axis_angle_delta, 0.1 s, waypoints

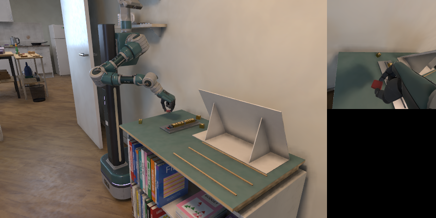R 72 -459 129, 13 15 -98, 74 -67 -1, 11, tips 16 27 124, 15 62 126, 7 44 67, -10 42 59, -21 41 54. Base. Camera -697 -1480 569, 55 77 -32, 81 -58 -1

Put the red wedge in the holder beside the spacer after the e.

position: -1.0 -1.4 -0.2; rotation: -0.58 0.52 -0.63 9.2; gripper: 0.0; thumb: 0.1 1.0 -0.2; index: 0.2 -0.9 -0.2; middle: 0.0 0.0 -0.3; ring: 0.0 0.1 -0.2; little: 0.0 0.0 -0.2
base: 0.0 0.0 0.0
